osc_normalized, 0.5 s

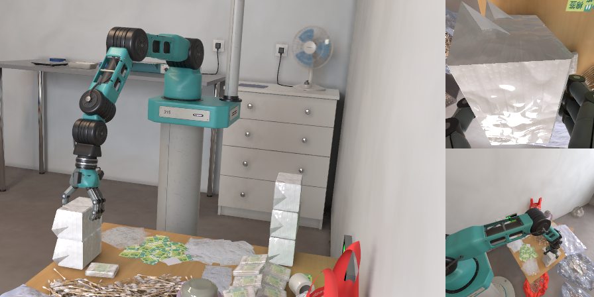R 634 -94 141, 21 0 -98, 1 100 0, 79, tips 0 -51 122, 19 44 123, 0 44 123, -19 43 123. Camera 1826 541 647, -96 -20 -22, -22 97 7

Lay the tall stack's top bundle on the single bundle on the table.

[-0.036, -0.002, 0.363, 0.000, 0.000, 0.000, -0.90, 0.000, -0.055, 0.007, 0.000, 0.086, 0.001, 0.000, 0.086, 0.001, 0.000, 0.092, 0.001]
